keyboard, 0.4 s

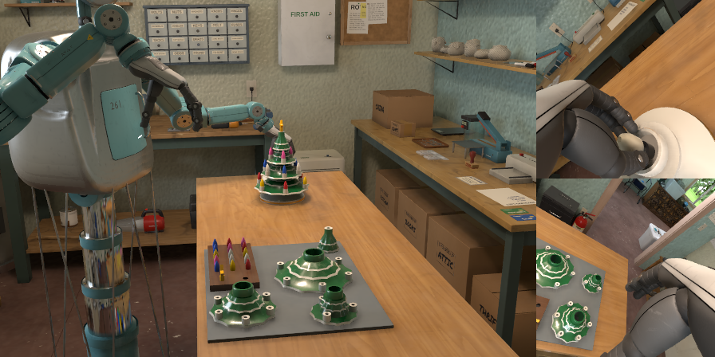R -202 206 1145, 0 100 0, 97 0 -26, 96, tips 15 -12 123, 21 106 124, 4 106 125. L 46 537 2132, -1 100 0, -97 -1 -24, 24, tips 17 -27 124, 23 -65 125, 6 -67 125. Base. Camera 619, 0 28 96, 100 2 0

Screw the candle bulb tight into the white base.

L> d1 w1 q43 z3 thumb -1 0 0 index 0 -2 0 middle 0 -1 1
